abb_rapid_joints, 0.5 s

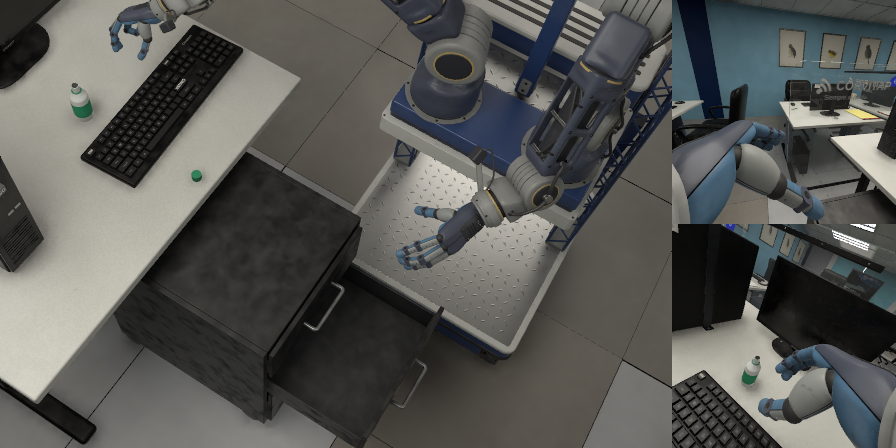R joints 73 44 4 95 113 12 -94, 489 -720 920, 42 0 -91, 20 -98 9, 37, tips 13 15 105, 20 64 106, 5 64 105, -9 34 55. L joints -9 7 -6 145 -42 -44 80, 608 -14 1059, 23 -77 -60, -97 -19 -13, 81, tips 13 10 103, 18 -89 104, 3 -89 105, -11 -90 102. Torso joints 519. Camera 1246 120 2233, -44 -19 -88, -52 85 8
T_ROB_R: MoveAbsJ [72.8,44.0,4.1,94.8,113.1,12.0,-94.0], vmax, fine, tool0;
T_ROB_R: g_MoveTo 37.0;
T_ROB_R: Set_thumb [12.8,14.8,104.7];
T_ROB_R: Set_index [19.6,64.4,105.7];
T_ROB_R: Set_middle [5.2,64.3,105.4];
T_ROB_R: Set_ring [-8.5,33.6,55.3];
T_ROB_L: MoveAbsJ [-9.1,6.8,-5.8,145.3,-41.5,-44.1,80.1], vmax, fine, tool0;
T_ROB_L: g_MoveTo 80.6;
T_ROB_L: Set_thumb [12.6,10.3,103.3];
T_ROB_L: Set_index [17.8,-89.0,104.3];
T_ROB_L: Set_middle [3.3,-89.5,105.3];
T_ROB_L: Set_ring [-10.6,-90.1,102.1];
Set_torso [519.0];

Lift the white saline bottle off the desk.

T_ROB_R: MoveAbsJ [62.1,53.1,-4.5,81.3,131.3,2.7,-86.3], vmax, fine, tool0;
T_ROB_R: g_MoveTo 36.8;
T_ROB_R: Set_thumb [13.0,14.5,104.8];
T_ROB_R: Set_index [19.5,64.5,105.7];
T_ROB_R: Set_middle [5.1,64.5,105.4];
T_ROB_R: Set_ring [-8.5,33.7,55.6];
T_ROB_L: MoveAbsJ [-9.1,6.7,-5.8,145.3,-41.5,-44.1,80.0], vmax, fine, tool0;
